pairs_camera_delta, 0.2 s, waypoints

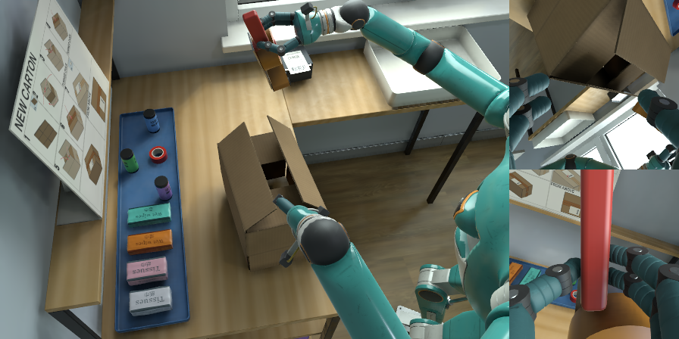R 16 -324 1075, -97 23 4, -21 -95 25, 16, tips 0 -17 145, 12 17 146, -12 15 146. L 91 95 888, -6 -7 100, -77 -63 -9, 80, tips 0 49 146, 12 -48 147, -12 -48 147. Base. Camera 1144, -2 -58 -81

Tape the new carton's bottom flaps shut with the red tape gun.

R: position x=-15 y=-1 z=-2 rotation rx=-7.1 ry=+0.5 rz=+1.0 grip=-15 thumb thumb_x=+0 thumb_y=+26 thumb_z=-13 index index_x=+0 index_y=-22 index_z=-9 middle middle_x=+0 middle_y=-18 middle_z=-9 | L: position x=-5 y=+0 z=+4 rotation rx=+3.2 ry=+0.3 rz=-8.3 grip=+1 thumb thumb_x=+0 thumb_y=+0 thumb_z=+0 index index_x=+0 index_y=+0 index_z=+0 middle middle_x=+0 middle_y=+0 middle_z=+0 | base forward=+0 left=+0 turn_left=+0.0
